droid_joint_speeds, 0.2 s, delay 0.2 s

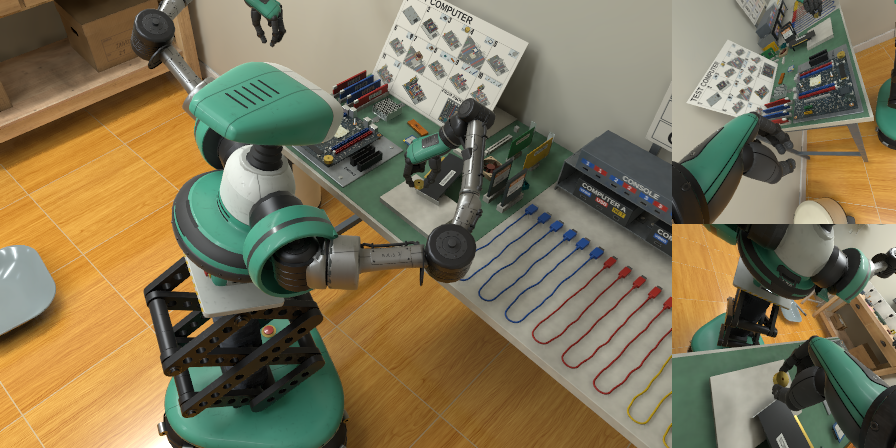R joints 107 27 -72 85 128 -108 -84, 456 -49 949, 0 0 -100, -90 45 1, 9, tips 15 30 124, 15 63 125, 7 45 63, -10 43 56, -22 42 51. L joints 60 135 -50 88 157 -86 -78, 294 571 1025, 1 0 -100, -73 68 0, 13, tips 15 -33 125, 24 -61 126, 7 -61 126, -10 -41 66, -21 -39 59. Torso joints 129. Base. Camera -123 -951 1964, 25 62 -74, 92 -38 -1

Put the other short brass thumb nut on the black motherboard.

[0.00, 0.00, 0.00, 0.01, 0.00, 0.00, 0.00, 1.00, 0.000, 0.000, 0.000, 0.000, 0.000, 0.000, 0.000, 0.000, 0.000, 0.000, 0.000, 0.000, 0.000, 0.000, 0.000, -0.03, -0.03, 0.09, 0.07, -0.01, 0.05, 0.07, 0.86, 0.000, 0.000, 0.000, 0.000, 0.000, 0.000, 0.000, 0.000, 0.000, 0.000, 0.000, 0.000, 0.000, 0.000, 0.000, 0.000, 0.000, 0.011, 0.04]
